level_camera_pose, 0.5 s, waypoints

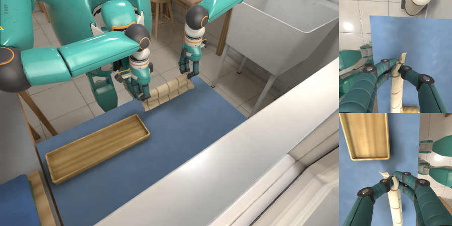R -77 527 493, -1 100 0, -56 -1 83, 0, tips 0 -8 146, 12 4 147, -12 4 147. L 102 524 622, 0 100 0, 57 0 -82, 0, tips 0 9 145, 12 -3 147, -12 -4 146. Base. Camera 615, 4 78 62, 100 -5 0
R481632373499600500444499583000t500500500i500500500m500500500 L526631406500600500557500418000t500500500i500500500m500500500 B500500500

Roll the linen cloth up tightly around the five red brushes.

R476632371498600502444497583000t500513494i500490495m500490495 L521631403499600501557501418000t500487494i500512494m500508497
